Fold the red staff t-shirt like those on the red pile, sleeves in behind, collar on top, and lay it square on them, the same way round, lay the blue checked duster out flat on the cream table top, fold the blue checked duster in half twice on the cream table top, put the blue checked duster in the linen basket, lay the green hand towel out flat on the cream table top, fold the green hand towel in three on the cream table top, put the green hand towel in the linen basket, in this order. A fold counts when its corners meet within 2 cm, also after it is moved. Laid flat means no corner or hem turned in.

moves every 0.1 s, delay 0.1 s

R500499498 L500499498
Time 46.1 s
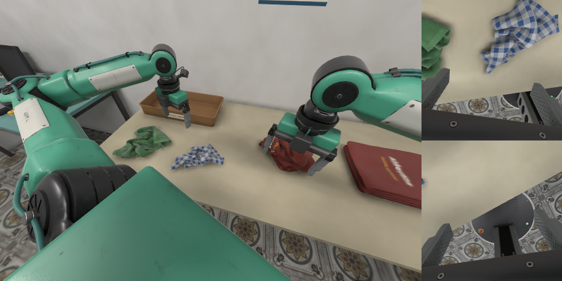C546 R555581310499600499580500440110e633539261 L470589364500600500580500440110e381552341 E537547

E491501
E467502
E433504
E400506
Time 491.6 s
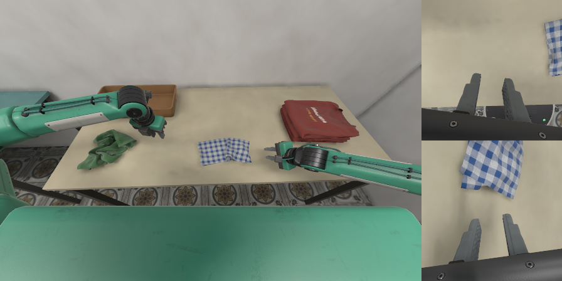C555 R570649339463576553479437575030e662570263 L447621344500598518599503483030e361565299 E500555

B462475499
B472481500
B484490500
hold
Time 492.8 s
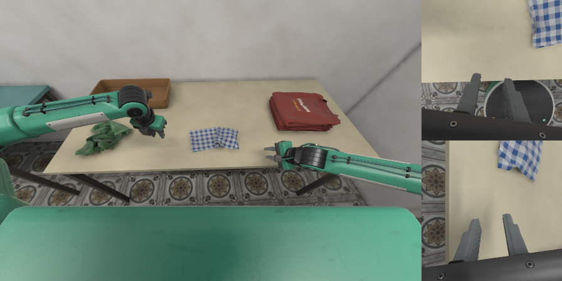C555 R570649340463576553479437575030e662571263 L447621345500598518599503483030e361565300 E500555

hold
R498499500501501500497 L502501499501503502497
R496500503501502499500 L505504501503507504500
R493501505501503499500 L508508503504510505500
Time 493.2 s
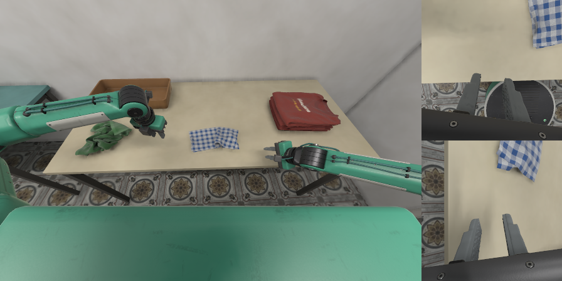C555 R569649340463576554479437575027e662571263 L448622345499598518598504482030e362565300 E500555

R492502507501504498500 L509510504505512506500
R492502507501505498500 L509510504506513507500
R492501507502505498500 L510510503506514507500
R492501507502505498500 L510510503506514507500
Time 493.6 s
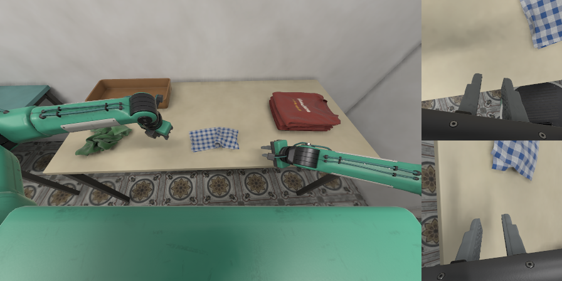C555 R566650343468576556482437575027e660575268 L452626346494596526593514466027e366567305 E500555

R491501507502505499500 L511510504506514507500
R491501507502505499500 L510510504505514507500
R491501507501504498500 L510510504505513507500
R491501507501504498500 L510509504506513507500
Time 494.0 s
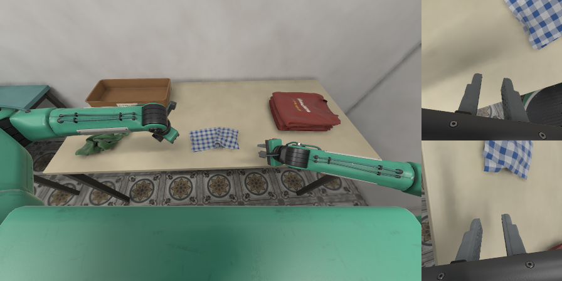C555 R563651346474575561486435575027e657581273 L456631348491593535582527449027e371569310 E500555

R492501507502505498500 L511509504506514507500e514500512
R492501507502505499500 L511509504506514507500
R491501507502505499500 L511509504506513507500
R491501507502504498500 L511510503505513507500
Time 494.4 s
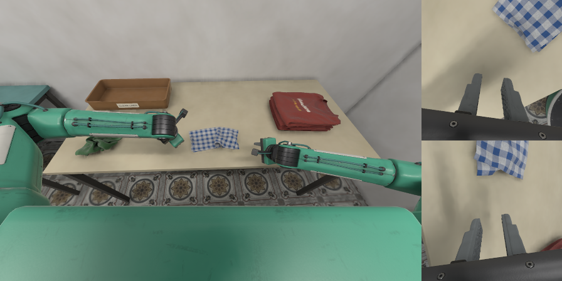C555 R559652350480574564490434574027e653586279 L461635351489589545566540437027e376570315 E500555

R491501507501504498500 L511510504505514507500
R492501507501505498500 L511509504506514507500
R492501507502505498500 L511509504506514507500
R492501506502504499500 L511509503506513507500
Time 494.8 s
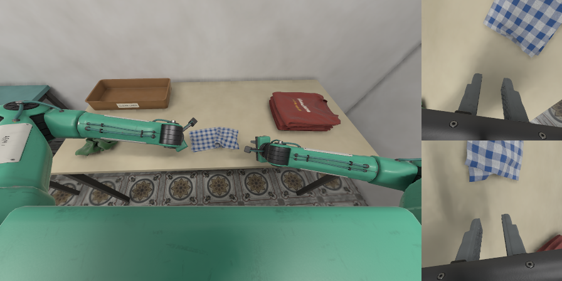C555 R556653353486574566493433573027e648591284 L466640353490583554547552429027e381572318 E500555

R491501506501504499500 L511509503506513507500
R491501506501505498500 L512509504505514507500
R492501507502505498500 L512510504505514507500e512500508
R492502507502505498500 L512510503506513507500e513499509
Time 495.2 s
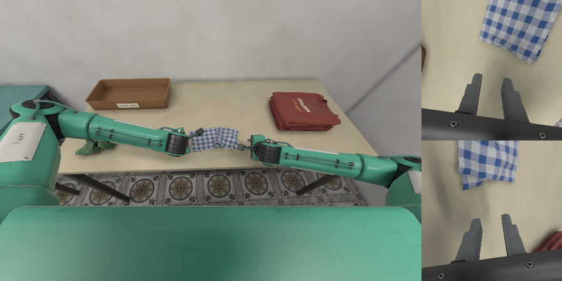C555 R552654356492572568496431572027e643595289 L471644355493578563526562426027e386573321 E500555

R491502507501504498500 L512510504506513507500
R489504510501504499500 L513514505505512506500
R487507512501503499500 L515518506503509505500
R485512514501502499500 L516522508502505503500
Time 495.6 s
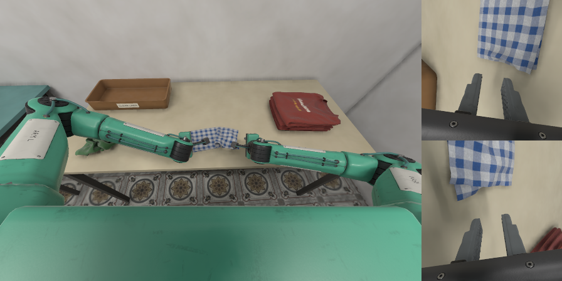C555 R548655360498571570499430571027e637600294 L476649357498572570505570428027e392574325 E500555

R484514515e481510514 L516524509
R486512512e484507512 L513522508
R490508509e488504509 L510516506
R494504504 L505508502
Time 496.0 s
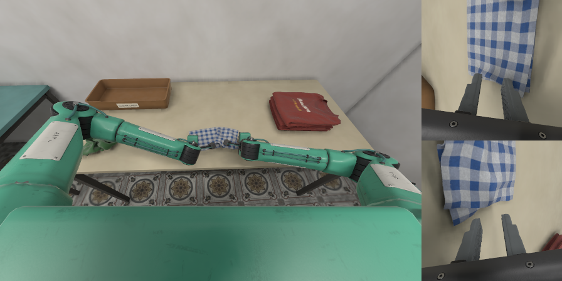C555 R542661366500571571500429571027e629604299 L483660361499571571500571429027e400580327 E500555

hold
hold
L500499499
hold
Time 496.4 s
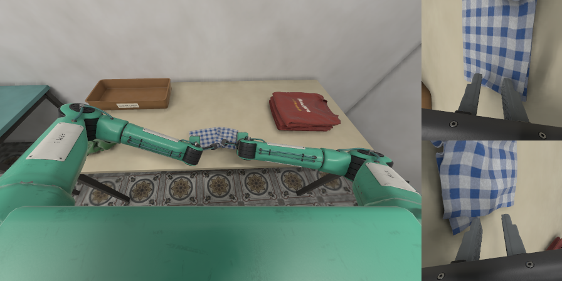C555 R540662368500571571500429571027e627605300 L485662362500571571500571429027e402582328 E500555

hold
R501499500
L501499499
hold
hold
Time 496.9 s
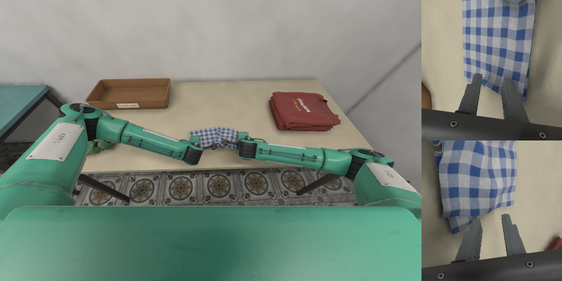C555 R541662368500571571500429571027e628605300 L485662362500571571500571429027e402582328 E500555

hold
R500502499 L499502499
R500505499 L499505499
R500508499 L500508499
R499509499 L500509499
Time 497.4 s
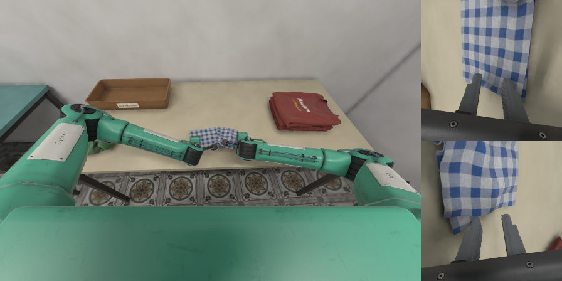C555 R541664368500571571500429571027e627605300 L485663362500571571500571429027e402583327 E500555

R499508499 L499508499
R500505499 L499505500
R500502499 L500502499
hold
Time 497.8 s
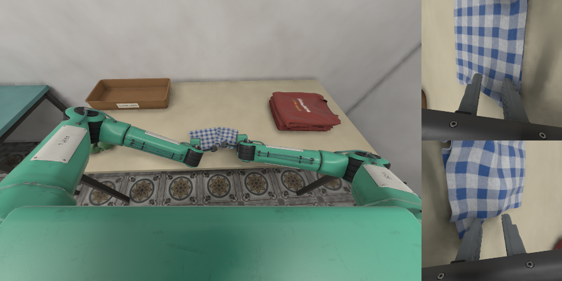C555 R541667368500571571500429571027e627607299 L485667362500571571500571429027e403585327 E500555

hold
hold
R500500494 L499501495
R501500489 L499501490e500500500
